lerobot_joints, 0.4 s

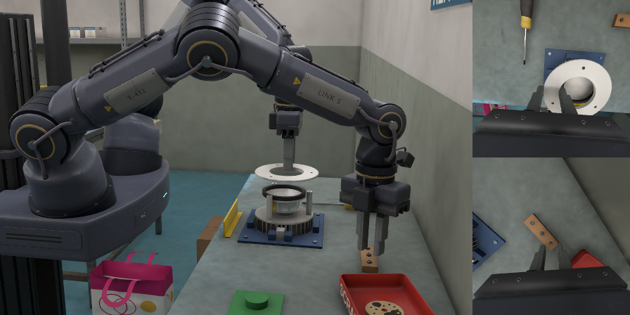R joints -1 63 11 59 -34 65 -33, 627 -145 46, 0 0 -100, 82 -58 0, 22. L joints -14 36 8 98 -29 56 37, 461 91 130, 0 1 -100, -2 -100 -1, 32. Torso joints 505. Base. Camera 543 -1013 415, -17 95 -24, 98 18 0
{"right_j1.pos": -0.5, "right_j2.pos": 63.0, "right_j3.pos": 11.5, "right_j4.pos": 58.6, "right_j5.pos": -33.5, "right_j6.pos": 65.3, "right_j7.pos": -32.6, "right_grip.pos": 20, "left_j1.pos": -13.6, "left_j2.pos": 36.3, "left_j3.pos": 7.5, "left_j4.pos": 98.5, "left_j5.pos": -28.7, "left_j6.pos": 56.3, "left_j7.pos": 37.4, "left_grip.pos": 29, "t1.pos": 504.5, "forward.pos": 0.0, "left.pos": 0.0, "turn_left.pos": 0.0}

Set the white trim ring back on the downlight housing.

{"right_j1.pos": -0.5, "right_j2.pos": 62.9, "right_j3.pos": 11.5, "right_j4.pos": 58.6, "right_j5.pos": -33.5, "right_j6.pos": 65.3, "right_j7.pos": -32.6, "right_grip.pos": 20, "left_j1.pos": -15.5, "left_j2.pos": 39.0, "left_j3.pos": 7.1, "left_j4.pos": 99.0, "left_j5.pos": -29.3, "left_j6.pos": 53.3, "left_j7.pos": 40.7, "left_grip.pos": 26, "t1.pos": 504.6, "forward.pos": 0.0, "left.pos": 0.0, "turn_left.pos": 0.0}
